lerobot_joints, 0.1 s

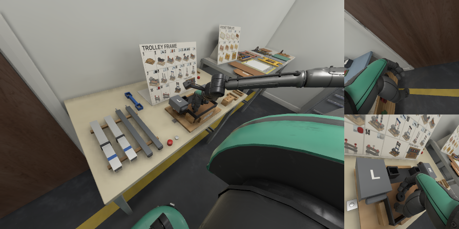R joints 47 120 -55 131 55 -51 88, 391 -492 826, -1 0 -100, 70 -71 -1, 30, tips 15 24 124, 23 69 125, 7 69 125, -10 40 64, -21 40 57. L joints -34 61 72 127 65 -86 33, 391 498 929, 0 0 -100, -90 -44 0, 31, tips 15 -24 125, 24 -70 125, 6 -70 125, -10 -40 66, -21 -39 60. Torso joints 156. Base. Head -42 34. Camera 169 -59 1199, 46 -55 -69, -65 -74 16
{"right_j1.pos": 46.7, "right_j2.pos": 120.0, "right_j3.pos": -55.0, "right_j4.pos": 130.8, "right_j5.pos": 55.4, "right_j6.pos": -50.8, "right_j7.pos": 87.6, "right_grip.pos": 31, "right_thumb_x.pos": 15.2, "right_thumb_y.pos": 24.1, "right_thumb_z.pos": 124.3, "right_index_x.pos": 23.4, "right_index_y.pos": 69.3, "right_index_z.pos": 125.1, "right_middle_x.pos": 6.8, "right_middle_y.pos": 69.2, "right_middle_z.pos": 125.2, "right_ring_x.pos": -9.9, "right_ring_y.pos": 39.7, "right_ring_z.pos": 63.6, "right_little_x.pos": -21.3, "right_little_y.pos": 39.5, "right_little_z.pos": 57.3, "left_j1.pos": -34.2, "left_j2.pos": 60.9, "left_j3.pos": 71.7, "left_j4.pos": 127.4, "left_j5.pos": 64.8, "left_j6.pos": -86.2, "left_j7.pos": 32.7, "left_grip.pos": 32, "left_thumb_x.pos": 15.3, "left_thumb_y.pos": -23.8, "left_thumb_z.pos": 124.5, "left_index_x.pos": 23.7, "left_index_y.pos": -69.8, "left_index_z.pos": 125.1, "left_middle_x.pos": 6.0, "left_middle_y.pos": -69.8, "left_middle_z.pos": 124.9, "left_ring_x.pos": -9.5, "left_ring_y.pos": -40.3, "left_ring_z.pos": 66.3, "left_little_x.pos": -21.4, "left_little_y.pos": -38.6, "left_little_z.pos": 60.1, "t1.pos": 156.2, "forward.pos": 0.0, "left.pos": 0.0, "turn_left.pos": 0.0, "pan.pos": -42.0, "tilt.pos": 34.2}

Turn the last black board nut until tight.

{"right_j1.pos": 43.6, "right_j2.pos": 126.8, "right_j3.pos": -58.4, "right_j4.pos": 127.9, "right_j5.pos": 65.2, "right_j6.pos": -26.5, "right_j7.pos": 60.1, "right_grip.pos": 32, "right_thumb_x.pos": 14.5, "right_thumb_y.pos": 23.1, "right_thumb_z.pos": 124.3, "right_index_x.pos": 23.4, "right_index_y.pos": 68.9, "right_index_z.pos": 125.8, "right_middle_x.pos": 6.8, "right_middle_y.pos": 69.0, "right_middle_z.pos": 125.4, "right_ring_x.pos": -9.9, "right_ring_y.pos": 39.5, "right_ring_z.pos": 64.3, "right_little_x.pos": -20.9, "right_little_y.pos": 39.7, "right_little_z.pos": 58.2, "left_j1.pos": -34.2, "left_j2.pos": 61.0, "left_j3.pos": 71.7, "left_j4.pos": 127.4, "left_j5.pos": 64.8, "left_j6.pos": -86.2, "left_j7.pos": 32.7, "left_grip.pos": 32, "left_thumb_x.pos": 15.4, "left_thumb_y.pos": -23.5, "left_thumb_z.pos": 124.6, "left_index_x.pos": 23.7, "left_index_y.pos": -70.5, "left_index_z.pos": 124.8, "left_middle_x.pos": 6.4, "left_middle_y.pos": -69.9, "left_middle_z.pos": 124.9, "left_ring_x.pos": -9.5, "left_ring_y.pos": -40.3, "left_ring_z.pos": 66.5, "left_little_x.pos": -21.1, "left_little_y.pos": -38.6, "left_little_z.pos": 59.8, "t1.pos": 156.1, "forward.pos": 0.0, "left.pos": 0.0, "turn_left.pos": 0.0, "pan.pos": -41.9, "tilt.pos": 34.2}
